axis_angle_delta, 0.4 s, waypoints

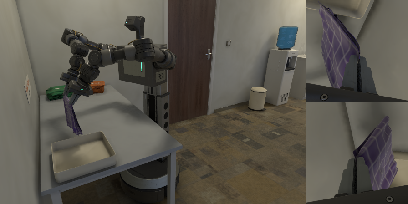R 617 -121 1065, 51 -3 -86, -81 30 -50, 3. L 671 43 1065, 36 -46 -81, 85 -19 49, 3. Base. Camera 1193 1046 1454, -72 -59 -36, -63 78 -2

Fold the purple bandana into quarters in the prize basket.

right position: 0.0 0.3 0.1; rotation: -0.86 -0.30 0.41 0.1; gripper: 0.5
left position: 0.0 0.3 0.0; rotation: -0.76 -0.08 0.64 0.1; gripper: 0.6
base: 0.0 0.0 -0.1
